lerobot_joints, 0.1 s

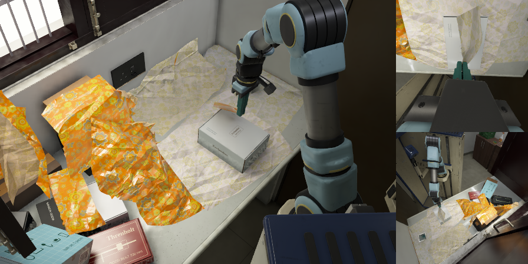R joints 63 25 -12 117 9 38 -34, 289 -566 206, 0 0 -100, -74 -67 0, 1. Torso joints 740. Camera 494 278 1123, -5 -64 -77, -100 4 4
{"j1.pos": 63.4, "j2.pos": 25.5, "j3.pos": -12.3, "j4.pos": 117.4, "j5.pos": 8.5, "j6.pos": 38.1, "j7.pos": -33.7, "grip.pos": 1, "t1.pos": 740.5}

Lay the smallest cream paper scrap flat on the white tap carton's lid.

{"j1.pos": 64.0, "j2.pos": 26.7, "j3.pos": -11.3, "j4.pos": 122.7, "j5.pos": 9.7, "j6.pos": 31.5, "j7.pos": -34.9, "grip.pos": 0, "t1.pos": 740.5}
